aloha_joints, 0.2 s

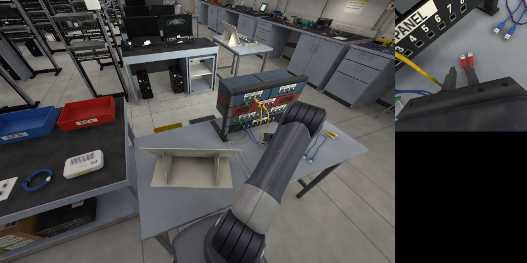R joints 58 64 72 83 21 -105, 478 -521 44, 63 -33 -71, -46 -89 1, 26. Torso joints 525. Base. Head -20 45. Camera 17 124 753, 66 -24 -71, -34 -94 0
[1.014, 1.119, 1.258, 1.441, 0.366, -1.830, 0.23, 0.525, 0.000, 0.000, 0.000, -0.351, 0.785]

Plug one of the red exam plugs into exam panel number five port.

[1.012, 1.150, 1.260, 1.527, 0.363, -1.923, 0.23, 0.525, 0.000, 0.000, 0.000, -0.350, 0.785]
